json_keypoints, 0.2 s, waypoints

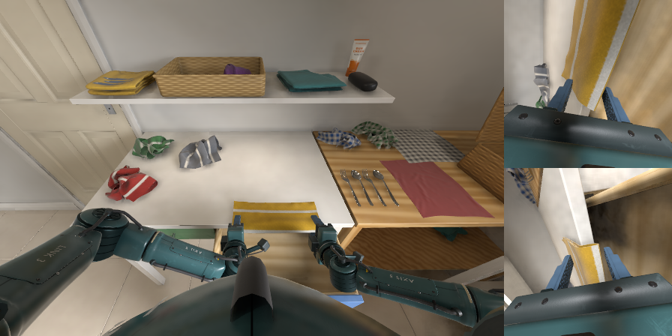R 435 -221 818, 87 0 -50, -50 -1 -86, 56. L 437 50 819, 87 2 -50, -50 -1 -87, 54. Base. Head 0 43. Camera 112 0 1404, 73 0 -68, 0 -100 0
{"right": {"points": [331.5, -220.8, 878.4, 454.4, -220.5, 851.1, 416.2, -221.1, 785.2]}, "left": {"points": [332.7, 47.3, 878.3, 418.4, 49.5, 786.5, 455.1, 50.2, 850.5]}, "base": [0.0, 0.0, 0.000], "head": [0.000, 0.750]}

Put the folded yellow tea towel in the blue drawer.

{"right": {"points": [330.8, -220.8, 878.9, 453.7, -220.4, 851.6, 415.5, -221.0, 785.8]}, "left": {"points": [331.8, 46.9, 879.3, 417.4, 49.0, 787.5, 454.2, 49.7, 851.5]}, "base": [0.2, 0.0, 0.000], "head": [0.002, 0.748]}
